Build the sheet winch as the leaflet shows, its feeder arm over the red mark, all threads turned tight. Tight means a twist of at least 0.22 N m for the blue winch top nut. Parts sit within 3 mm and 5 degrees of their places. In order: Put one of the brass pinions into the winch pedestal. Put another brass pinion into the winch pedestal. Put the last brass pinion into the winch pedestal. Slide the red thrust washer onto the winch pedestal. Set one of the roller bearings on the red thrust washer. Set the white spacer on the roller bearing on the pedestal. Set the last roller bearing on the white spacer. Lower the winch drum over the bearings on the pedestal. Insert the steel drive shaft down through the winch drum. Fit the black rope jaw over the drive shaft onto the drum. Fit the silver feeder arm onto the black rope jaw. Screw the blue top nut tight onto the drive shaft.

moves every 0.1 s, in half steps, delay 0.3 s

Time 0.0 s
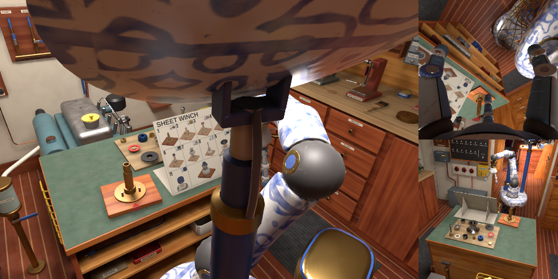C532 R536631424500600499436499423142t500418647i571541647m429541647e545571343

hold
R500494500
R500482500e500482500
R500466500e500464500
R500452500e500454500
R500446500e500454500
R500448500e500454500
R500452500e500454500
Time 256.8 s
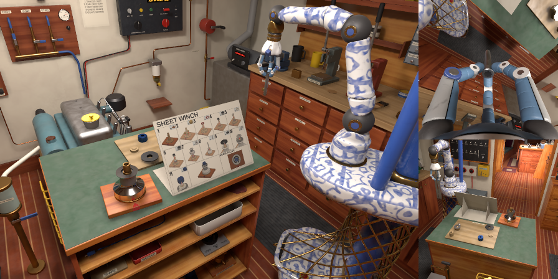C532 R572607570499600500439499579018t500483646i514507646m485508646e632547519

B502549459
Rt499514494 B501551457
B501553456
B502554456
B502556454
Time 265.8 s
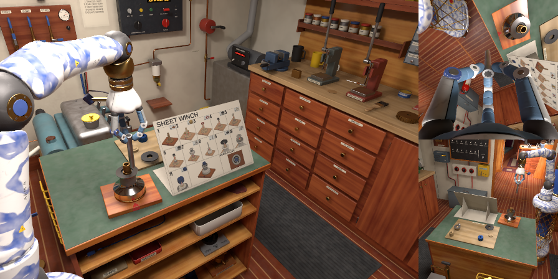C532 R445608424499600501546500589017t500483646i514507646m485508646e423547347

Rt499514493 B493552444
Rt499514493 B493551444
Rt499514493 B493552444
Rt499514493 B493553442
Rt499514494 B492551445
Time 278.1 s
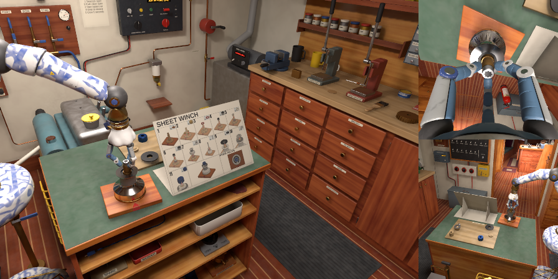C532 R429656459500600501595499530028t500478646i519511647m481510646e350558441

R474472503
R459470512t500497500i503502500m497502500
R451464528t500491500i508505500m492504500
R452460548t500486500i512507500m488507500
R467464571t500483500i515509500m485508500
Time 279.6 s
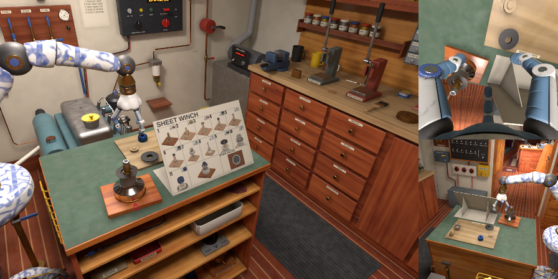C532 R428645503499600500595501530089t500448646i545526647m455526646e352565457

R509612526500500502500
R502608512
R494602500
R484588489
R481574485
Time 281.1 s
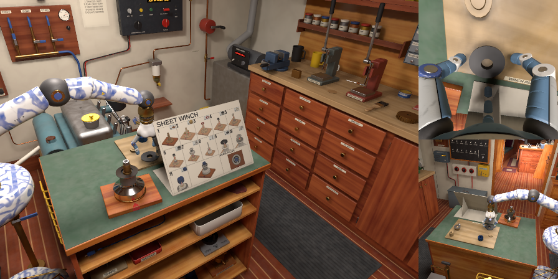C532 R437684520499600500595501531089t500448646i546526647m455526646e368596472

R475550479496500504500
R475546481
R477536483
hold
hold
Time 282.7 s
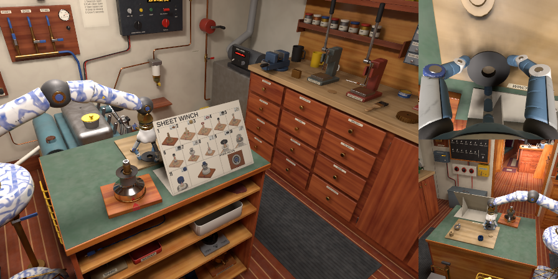C532 R437691519500600500595500530074t500456647i539523647m461523647e368598473

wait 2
R475510481
R473500481
R467484479498496504500
R463470473498494502500
R462448458498490500500
R458436440498486502500
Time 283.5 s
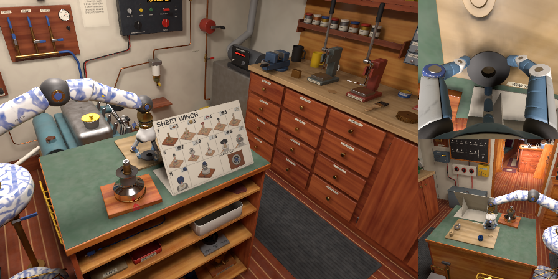C532 R437690519500600500595499530073t500456646i539522647m461522646e367596473

R461432422498480502500
R465430413498478502500
R474424409500478502500
R480422407500478502500
R486426403498478502500
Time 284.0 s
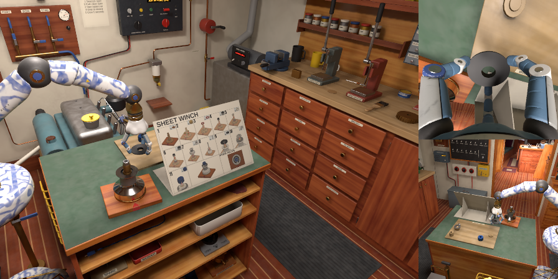C532 R429673506501600500591498542073t500456646i539522647m461522646e360577465

R488430403498478500500
R490434400498478500500
R494440396498476502500
R502454402498478502500
R507468412500480500500
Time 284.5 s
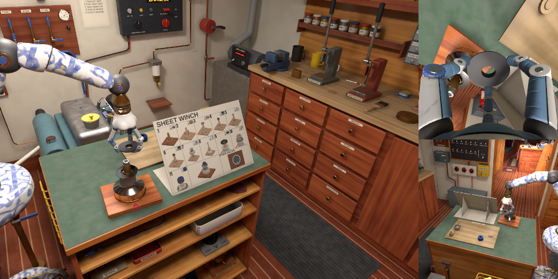C532 R425656486501600501582498558073t500456646i539522647m461522646e350560449

R513490428500484500500
R516508449498490502500
R515520471498494502500
R511518486
hold
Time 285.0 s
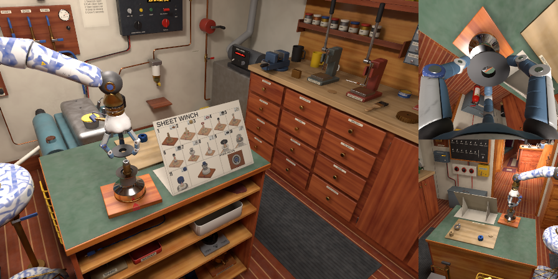C532 R427646462501600501569498572073t500456646i539522647m461522646e345555437

R498504498500500498500
hold
hold
R496504496
R496512496500500502500
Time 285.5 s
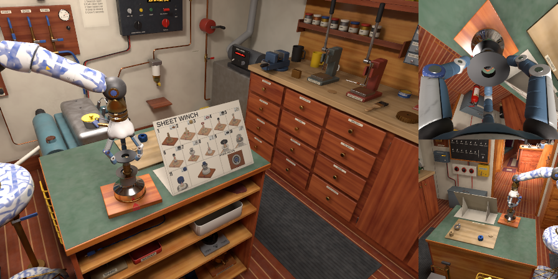C532 R429649459500600501567499574073t500456646i539522647m461522646e349556437

R496524496
R498532498
R496532498
R496532498
R496534498
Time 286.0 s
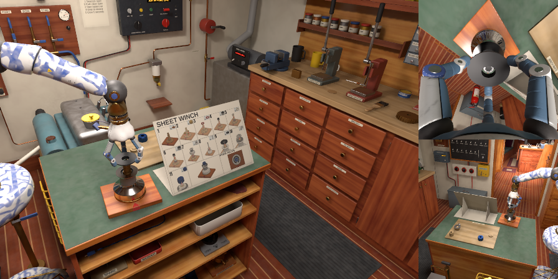C532 R429652459500600501567500574073t500456646i539522647m461522646e350557437

R498534498
R496528498
R496518498t500508499i490493498m511494498
R496508498t500503500i496498500m504498500
Rt500499500i500501500m499500500
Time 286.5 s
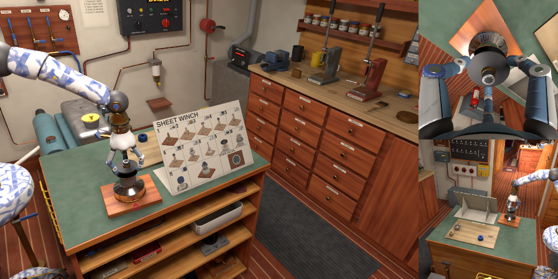C532 R429661459500600500567500574073t500456646i539522647m461522646e353559438

Rt500499500i501501500m499501500
Rt500498500i501501500m499501500
Rt500498500i502501500m498501500
Rt500496500i503502500m497502500
hold
R498500498502500500500i502501500
hold
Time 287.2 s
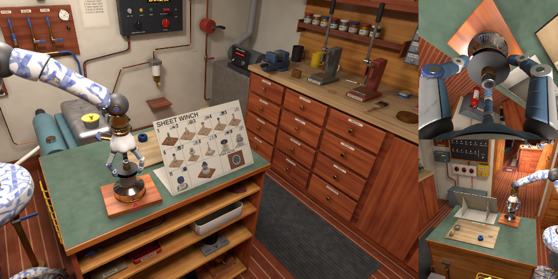C532 R429663459500600501567500574079t500453647i541524647m459524646e353560438

hold
hold
R496492498
R496480498
R496466502
R498456510
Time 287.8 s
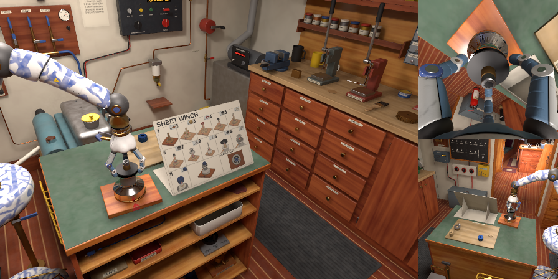C532 R429663459500600501567499574084t500450647i543525647m457525646e354560438

R499444526
R498430542
R500418554
R500412560498500500500t500503500i498499500m502498500
R500412564t500505500i496498500m504497500
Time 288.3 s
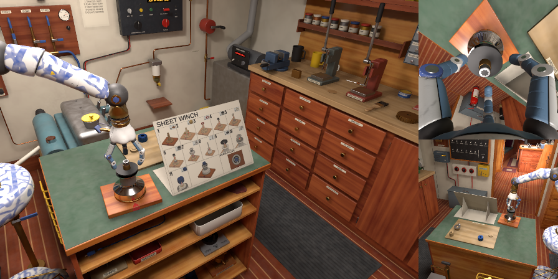C532 R429653462500600501567499574084t500450647i543525647m457525646e351558438

R499414566t500505500
R500420562t500505500i496497500m504498500
R498428556t500505500i496497500m504498500
R496444544i496497500m504498500
R497458534t500503499i496498499m504498499
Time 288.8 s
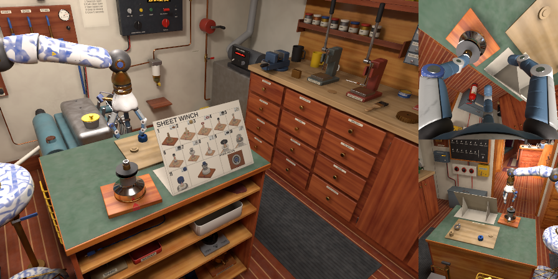C532 R430631478500600500567500574077t500454647i540524647m460523646e349558443

R495476520500500500500t500501500i498499500m502499500
R492488510t500503500i496498500m504498500
R492498502500500500500t500500501i499500500m500500501
R492504498t500499500
Ri501501500
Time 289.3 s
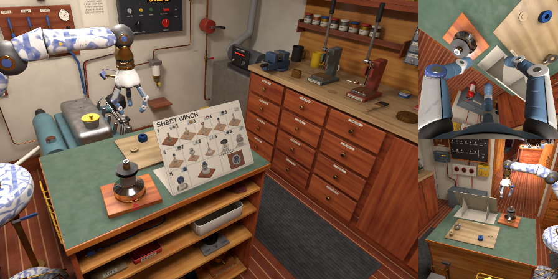C532 R431617490500600500567500574065t500460646i535520646m465520646e353562449

R490506494
hold
B499497502
B498492504
B496485507
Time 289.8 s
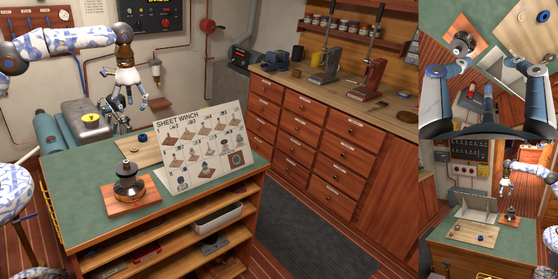C532 R431615490500600500567500574065t500459646i535520646m465520647e353563450

B494479510
B492473514
B490468517
B489462519
B488458521
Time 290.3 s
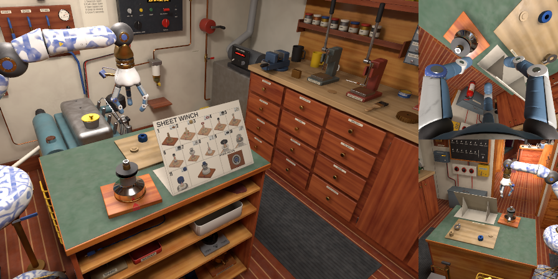C532 R431615488500600500566500575065t500459646i535520647m465520647e354563446

B488454523
B487451525
B486448527
B485447527
B485445528
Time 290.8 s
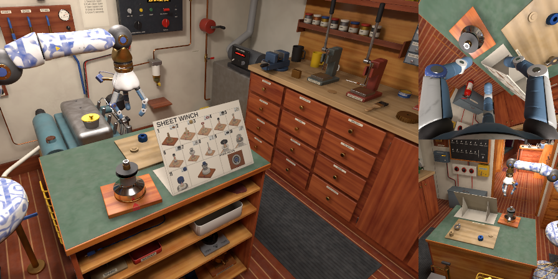C532 R433615478500600500561500580065t500459646i535520647m465520647e359563430

B485445528
B485445528
B485447527
B486449525
B487451525
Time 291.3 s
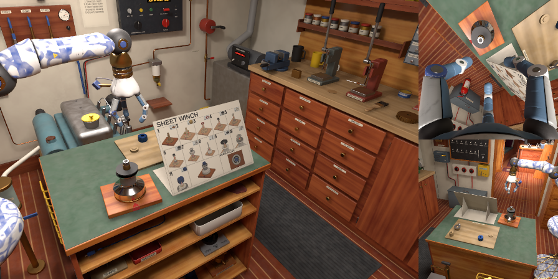C532 R435615464500600500552500585065t500459646i535520647m465520647e367563410

B488454523
B489459521
B489464519
B491469516
B492474513
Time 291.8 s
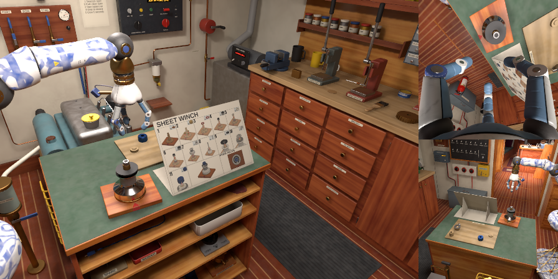C532 R440615451500600500544500590065t500459646i535520647m465520647e376563391

B494479510
B496486507
B498492504
B499495504
B501492510
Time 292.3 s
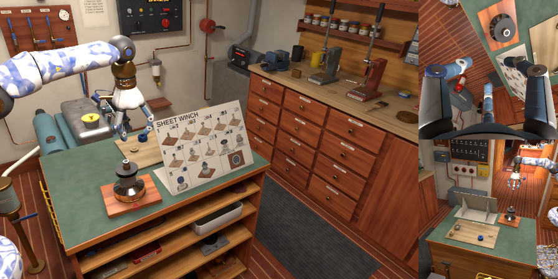C532 R442615445500600500540500592065t500459646i535520647m465520647e382563380

B503483521
B505473533
B507463544
B510455553
B511448562
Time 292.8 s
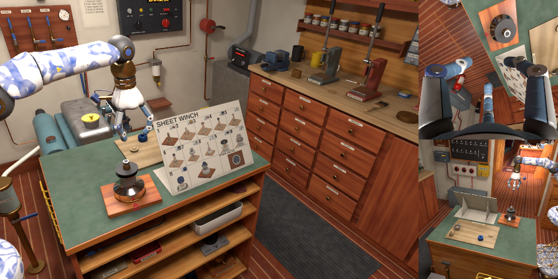C532 R442615444500600500537500593065t500459646i535520647m465520647e385563379

B513442570
B514439574
B515436578
B516434581
B516433581
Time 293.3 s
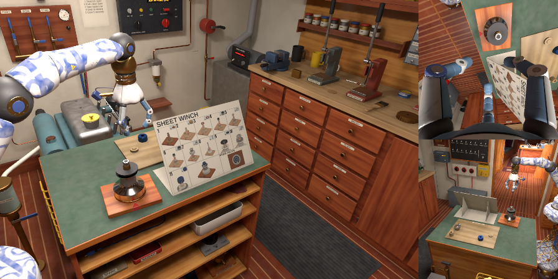C532 R440615454500600500517500599065t500459646i535520647m465520647e396563378

R503502508 B514434579
B514437575
R504514525 B515443569
B512450562
R497496502 B509457554
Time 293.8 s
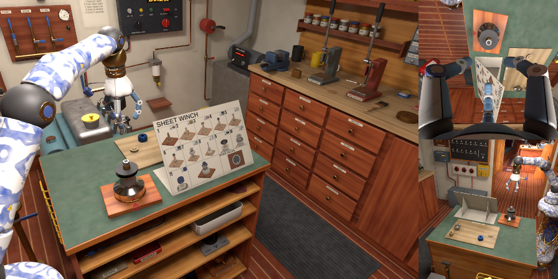C532 R432614462500600501488499599065t500459646i535520647m465520647e413568386

R501500509502500499500 B506464543
B505473532
B503483521
B501492509
B501494503
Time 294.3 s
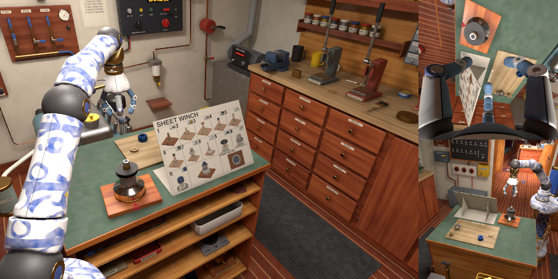C532 R425616475500600500467500594065t500459646i535520647m465520647e423571395

B504488504
B508477509
R503502503 B512467514
B515458518
B518451521
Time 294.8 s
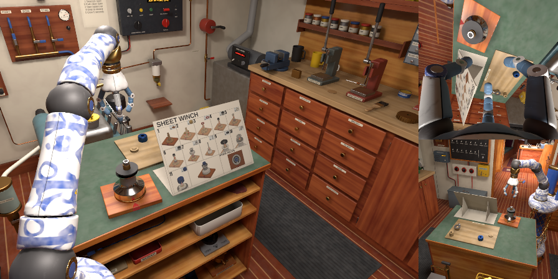C532 R424615476501600500463500593065t500459646i535520647m465520647e426570397

B520445523
B522440526
B523435528
B524434528
B525433528
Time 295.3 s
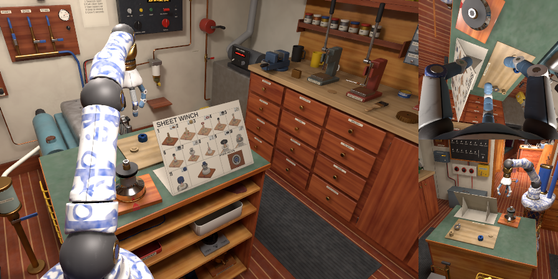C532 R435615487501600500457500590065t500459646i535520647m465520647e442570407

B525433529
B523436527
B522440526
B520446523
B518451521
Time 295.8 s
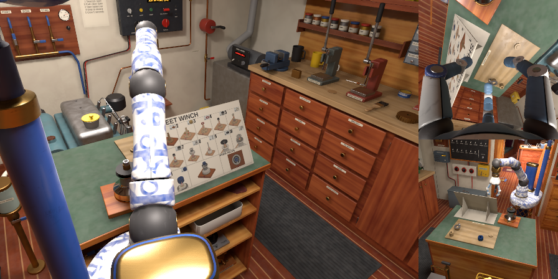C532 R450616504500600500448500586065t500459646i535520647m465520647e465570426

B515458517
B511467514
B508477510
B505487506
B502494502
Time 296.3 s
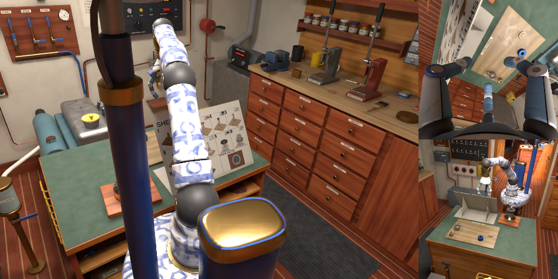C532 R461616519500600500441500581065t500459646i535520647m465520647e482570442

B500494502
B500487504
B501478506
B502470508
B502463510
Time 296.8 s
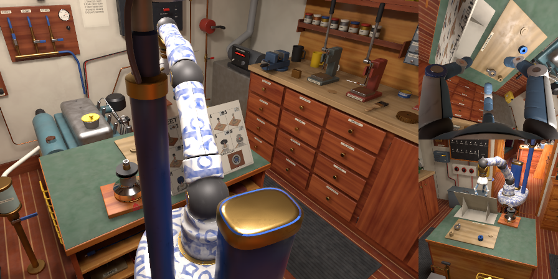C532 R463616523500600500440500580065t500459646i535520647m465520647e486570447

B502456513
B502451514
B503445515
B504442516
B504439517
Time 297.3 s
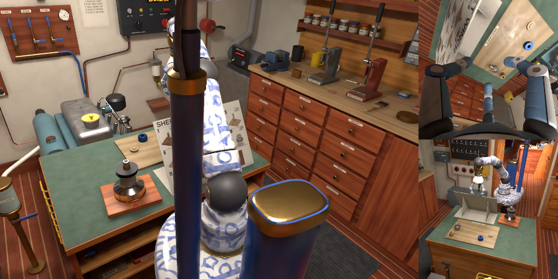C532 R473616528500600500437500578065t500459646i535520647m465520647e498570453

B504438518
B503436518
B503437518
B503438517
B504441517
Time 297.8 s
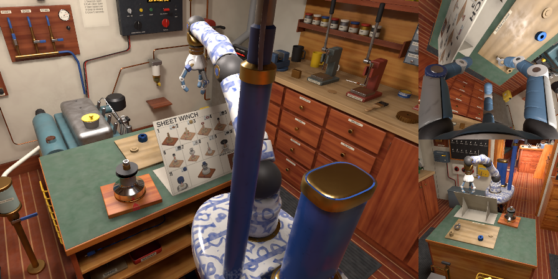C532 R491615540500600500433500574065t500459646i535520647m465520647e521570466

B503446515
B503450514
B502456513
B502463511
B502469509
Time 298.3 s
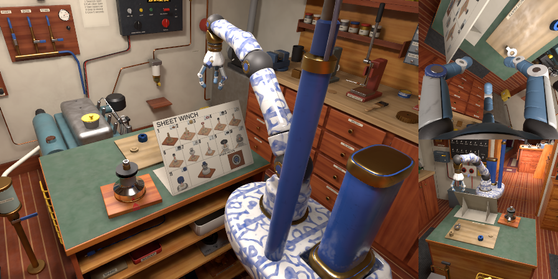C532 R509616553500600500428500570065t500459646i535520647m465520647e543570480

B501477506
B501485504
hold
B499496502
B497494504
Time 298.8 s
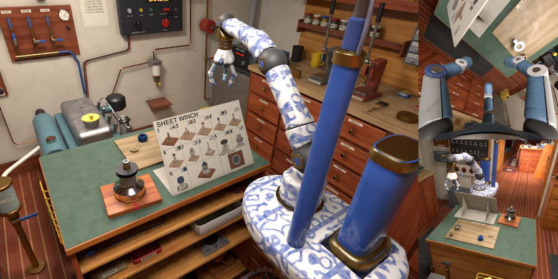C532 R519616561500600500426500567065t500459646i535520647m465520647e556570490

B496489507
B495484510
B493479514
B491474517
B489470519
